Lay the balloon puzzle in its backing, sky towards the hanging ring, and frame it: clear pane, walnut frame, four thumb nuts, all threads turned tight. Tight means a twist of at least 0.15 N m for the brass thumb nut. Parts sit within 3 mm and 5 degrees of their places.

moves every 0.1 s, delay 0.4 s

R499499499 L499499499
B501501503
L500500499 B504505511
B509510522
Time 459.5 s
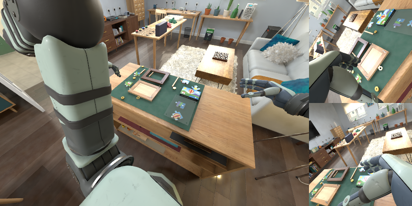C549 R583560323417532545549505587080t513490603i518589604m503590605r489590602e607531209 L449572351500600500439500421081t513510603i518411604m503411605r489410602e472504293 E538549

B513514532
B517518542
B521523551
B524527560
B525530566
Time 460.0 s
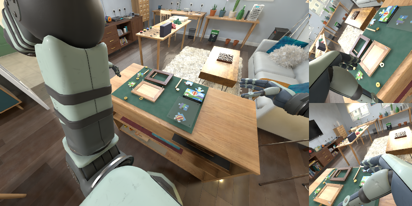C549 R583560323417532546549505587080t513490603i518589604m503590605r489590602e606531208 L449572351500600500439500421081t513510603i518411604m503411605r489410602e472504293 E538549

B527533571
B528534575
R498499499 B529535578
B529536578
B530536578
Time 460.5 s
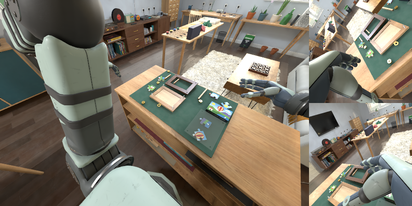C549 R582560323417532545549505587080t513490603i518589604m503590605r489590602e606531204 L449572351500600500439500421081t513510603i518411604m503411605r489410602e473504291 E538549

B529534576
B527532572
B526531568
B524528561
L499499498 B521524553
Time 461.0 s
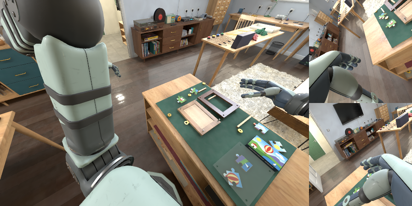C549 R582560322417532545549505587080t513490603i518589604m503590605r489590602e606531203 L449573350500600500439500421081t513510603i518411604m503411605r489410602e474504290 E538549

B517519544
B513515535
B509510524
B506506514
hold
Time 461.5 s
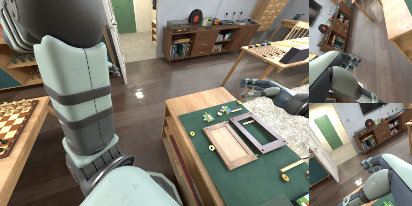C549 R582560322417532545549505587080t513490603i518589604m503590605r489590602e607531205 L449573350500600500439500421081t513510603i518411604m503411605r489410602e473503290 E538549

hold
hold
hold
hold
E499500
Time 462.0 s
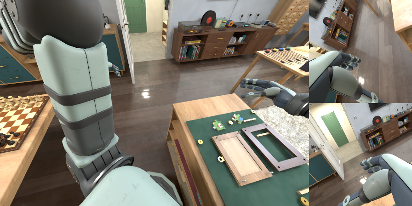C549 R583560322417532545549505587080t513490603i518589604m503590605r489590602e607531208 L449573350500600500439500421081t513510603i518411604m503411605r489410602e472503292 E538549

E487500
E462501
E429503
E397504
E372505
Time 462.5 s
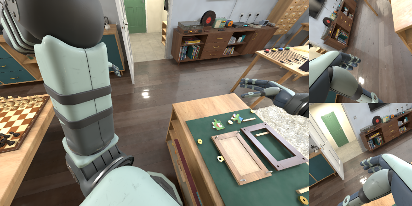C549 R582560323417532545549505587080t513490603i518589604m503590605r489590602e607531209 L448573350500600500439500420081t513510603i518411604m503411605r489410602e471504292 E537549

E356506
E350506
E357505
E373505
E400504
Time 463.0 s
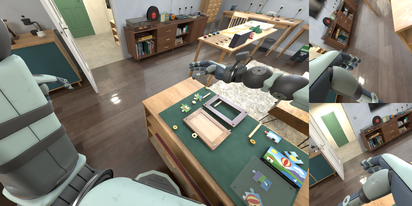C550 R533560350405532503505505600080t513490603i518589604m503590605r489590602e605531260 L400572314500600500482500402081t513510603i518411604m503411605r489410602e447503273 E511550

E434503
hold
hold
hold
hold
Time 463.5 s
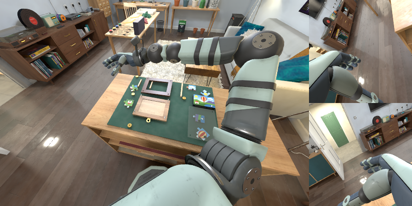C552 R449559343426532441440505580080t513490603i518589604m503590605r489590602e563530321 L371572231500600500549500413081t513510603i518411604m503411605r489410602e433503230 E471552

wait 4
Ri501500500r500491501
Rm501500500r500464495
Ri502500500m502500500r502446473
Rr502455456
Rr502479460
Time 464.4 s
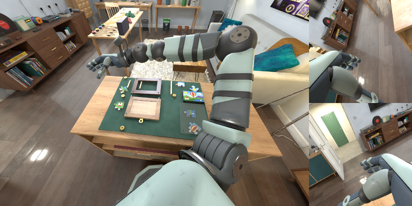C552 R441559339430532436434505575080t513490603i518589604m503590605r489590602e556530326 L371572221500600500556500417081t513510603i518411604m503411605r489410602e434503224 E466552

hold
hold
R504501500502500499500i500499501r500500497 L501501502
R521507507510501493500t500503501i500494501m500496500 L502508518502503503500e507499504
R538514515518502487500t500505501i500493501m500495500 L504516536503505506500e509501512
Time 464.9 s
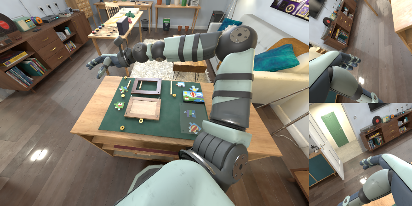C552 R441559339430532436434505575080t513490603i520589604m505590605r491533560e556530326 L371572221500600500556500417081t513510603i518411604m503411605r489410602e434503224 E466552

R547517518522503484500i500496500m500495500 L506519544504506507500e505505521
R549519519524503484500t500504501i500501499m500495500 L506520545504506506500
R547519518524503484500t500505500i500503498m500495500 L504520545504506506500
R545519517524503484500i500503498 L503520544505506506500
R545519517523503484500i501503498 L504521544505507506500
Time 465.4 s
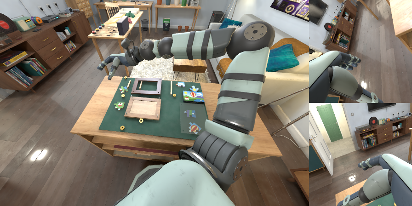C552 R451564344435552445436500576077t513493604i519580607m505586605r491534556e561527322 L372577232495600503551506414081t513510603i518411604m503411605r489410602e436503227 E466552

R546520517523503484500i501503498e520500486 L504521544505507506500e497511519
R545520517522503486500t500503500i501507498m500498500e533525501 L504520544505506506500e496509514
R545520517520502487500t500509501i500504499m500495500r500500498e540546512 L504519544506506506500e495512516
R546521517518502487500t500499500i500505498m501500500r501500500e538554513 L505519544506506506500e494516521
R547522518516502488500i500501499m500502500e533557509 L504521544505506506500
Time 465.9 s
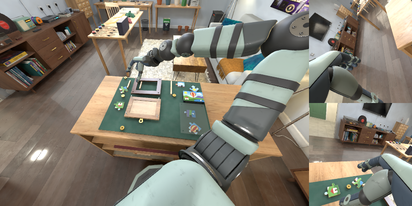C552 R477576355453586479438484577068t513499604i520579607m505580605r491534556e572520310 L374588257485598512540517410081t513510603i518411604m503411605r489410602e435508239 E466552

R546521518513501489500i500501499m500503500r500500501e528559505 L503521544505506506500
R545521517511500490500i500502499e522562502 L503520543506506505500
R545521517509500491500i500503498e516560498 L503520542506506505500e491518515
R545521517506500492500i500504498e512554494 L503519540506506505500e489514510
R545521518504500493500t500504500i500506498m500498500e509542491 L502511524504504503500e492510506
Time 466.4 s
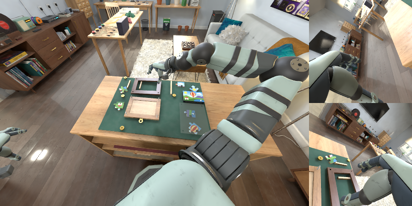C552 R502589366474596512436473572067t513500605i520580607m505580605r492534555e592543313 L375599282477594524527529408081t513510603i518411604m503411605r489410602e433515249 E466552

R546522518502500494500t500511501i500503499m500495500r500500498e508529488 L500503507e497504502
R546522518499500494500t500517500i500499500m500491499e507515489
R546520519498499495500t500496500i501502499m500502500r500500501e504508493
R545520520496499496500i501504498r500500501
R545521521494499497500i501506497
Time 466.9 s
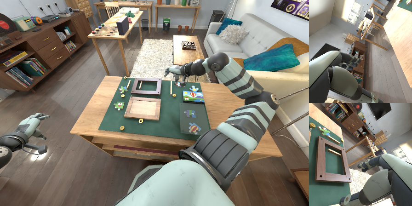C552 R527601377487596524432474569066t513500605i519580607m505579605r492534556e601575310 L377608301473590534516539409081t513510603i518411604m503411605r489410602e429524257 E466552

R545521521493499497500i501505498
R546520520493499497500
R546520520493499497500i500499499
R544521520492499497500
R542522519493499497500
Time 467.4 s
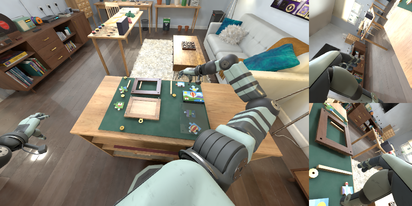C552 R553613388494599516429484569068t513499605i520580607m505580605r492534555e603580307 L376608301473590534516539409081t513510603i518411604m503411605r489410602e429524257 E466552

R537522516495500497500
R523522509497500498500
R509521502
R502513499500500500500
R501504498
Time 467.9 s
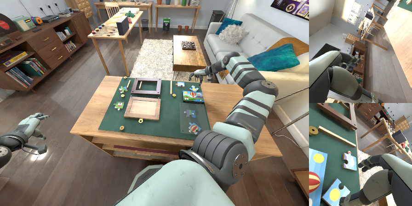C552 R577626398498600502427498568069t513498605i520580605m505580605r492534555e596567316 L376608301473590534516539409081t513510603i518411604m503411605r489410602e429524256 E466552

R500499498
hold
hold
hold
R500497498 L500500498
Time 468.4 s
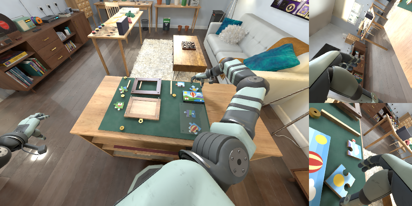C552 R581633400500600500427500568069t513498605i520580605m505580605r492534555e591566320 L376608301473590534516539409081t513510603i518411604m503411605r489410602e429524256 E466552

R499497497 L500499497
hold
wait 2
R500505500
R500510502500501500500
R499512503
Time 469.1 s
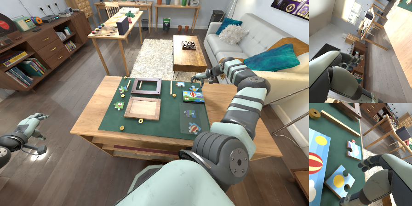C552 R581633400500600500427500568069t513498605i520580605m505580605r492534555e592566320 L376608300473590534516539409081t513510603i518411604m503411605r489410602e429523256 E466552

R499512503
R499512501
R499511499
R499509499
R500508498
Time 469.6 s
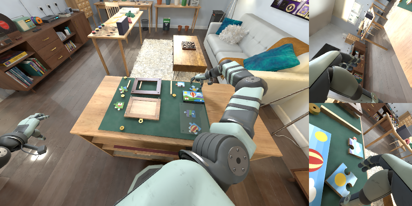C552 R581637401500600500428500569069t513498605i520580605m505580605r492534555e590567321 L376608300473590534516539409081t513510603i518411604m503411605r489410602e429523256 E466552

R500505498
hold
hold
R500502498
hold
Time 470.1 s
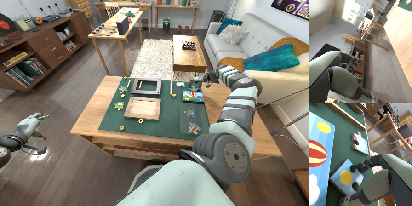C552 R581643402500600500428500569068t513498605i520580605m505580605r492534555e589569322 L376608300473590534516539409081t513510603i518411604m503411605r489410602e429523256 E466552

R500501498m500501501
R500500498t500501500i500497500m500498501
Rt500505500i500494500m500494501
Rt500508500i500491500m500491500
Rt500510500i500494500m500488500
R501500497t500510500i500494500
Rt500504500i500495500m500495500
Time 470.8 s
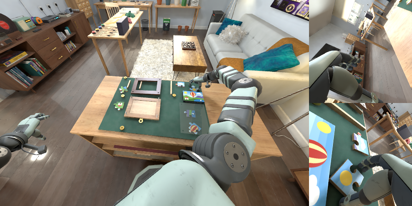C552 R581643403499600501428499569068t513498605i520579605m505579605r492534555e589570323 L376608300473590534516539409081t513510603i518411604m503411605r489410602e429523257 E466552

Rt500501500i500499500m500499500
Rt500505500i500498500m500498500r500500499
Rt500509500i500496500m500496500r500500497
hold
Ri499495500m500495500
Rt501509500m500494499r500500498
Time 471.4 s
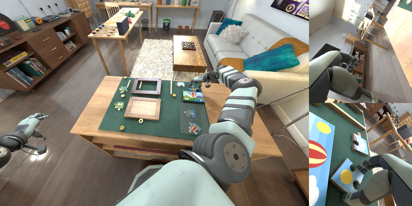C552 R581643403500600500428499569053t513505605i520570605m505571605r492534555e589569323 L376608300473590534516539409081t513510603i518411604m503411605r489410602e429523256 E466552

Rr500500498
R501499498i500495500r500500498
R501493497
R500485497m500496500r500500498
R497474496
R493466494 L499500498
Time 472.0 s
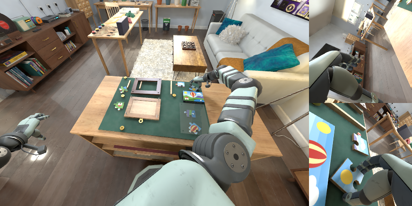C552 R581643403500600500428499569051t513506605i520570605m505570605r492534551e589569323 L376608300473590534516539409081t513510603i518411604m503411605r489410602e429523256 E466552

R485466488503499499500r500501498
R477470482506497498500
R467478475509494498500m500495499
R459486471511491498500i500498500m500492499r500501499
R456491469512490498500
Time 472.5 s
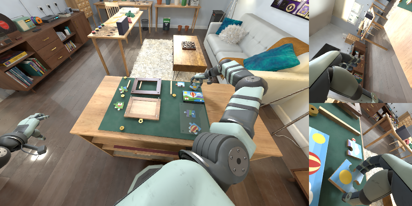C552 R580634401500600500428500569051t513506605i520570605m505570605r492534549e591566320 L376608300473590534516539409081t513510603i518411604m503411605r489410602e429523256 E466552

R455492469512490498500t499508500r500501499
R455493469511491499500
R455495468509490500500
R455497469506490500500
R455499470502490500500
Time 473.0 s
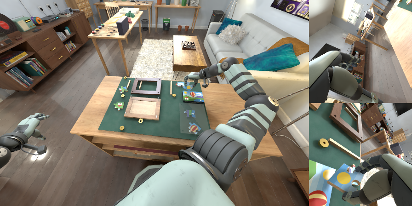C552 R561624390502598517420491559048t514507605i520565605m505571606r492535547e602580307 L376608300473590534516539409081t513510603i518411604m503411605r489410602e428523256 E466552

R455500470499490500500
R454501471496490501500
R455502472493490500500
R456503472491490499500
R456505471489491498500
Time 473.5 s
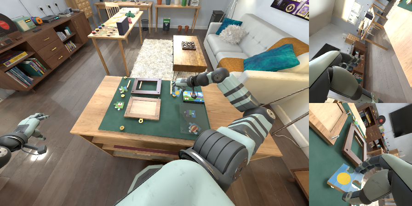C552 R537622374499595531411485542048t513507605i520565605m506571606r492536546e604588303 L376608300473590534516539409081t513510603i518411604m503411605r489410602e429524257 E466552

R456506472488491498500
R459508474488491498500
R463511477489492497500
R472515483492494498500
R482519488495496499500
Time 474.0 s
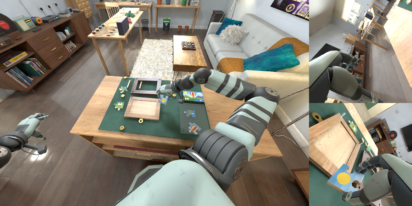C552 R512623359496598518404491527048t513507605i520565605m506571606r492536546e598568314 L376608300473590534516539409081t513510603i518411604m503411605r489410602e429524256 E466552

R492522493
R498521498
R501513500500500501500
Rt500509499i500498500
Rt500498499i500503500m500502500r500498507
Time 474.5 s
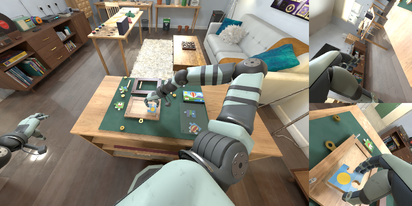C552 R496631348500600500401500515048t513507605i520565605m506571606r492536546e580552326 L377608300473590534516539409081t513510603i518411604m503411605r489410602e430523256 E466552

Rt500497500
hold
Rt500498500r500500504
hold
hold
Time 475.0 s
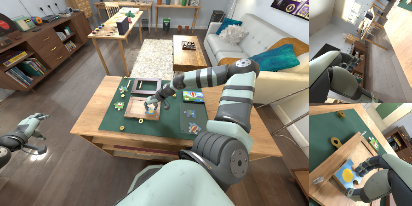C552 R495637348499600500401499515036t513516604i520564605m505564605r492535547e578554328 L376608300473590534516539409081t513510603i518411604m503411605r489410602e429523256 E466552

hold
hold
hold
hold
Rt500496500i500504500m500504500
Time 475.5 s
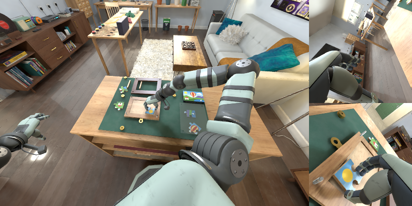C552 R495637348499600500401499515042t512512604i520567605m505566605r492534555e578554328 L376608300473590534516539409081t513510603i518411604m503411605r489410602e429523256 E466552

Rt500493500i500507500m500508500
Rt500490500i500510500m500511500
Rt500491500i500509500m500509500
hold
hold
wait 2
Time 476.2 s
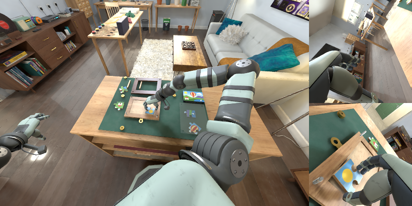C552 R495637348499600500401499515055t512506604i520574605m506573605r492534555e578554328 L376608300473590534516539409081t513510603i518411604m503411605r489410602e429523256 E466552

R497499500500502500500
R493499503500506499500
R493500503500506499500
R497500501
hold
hold
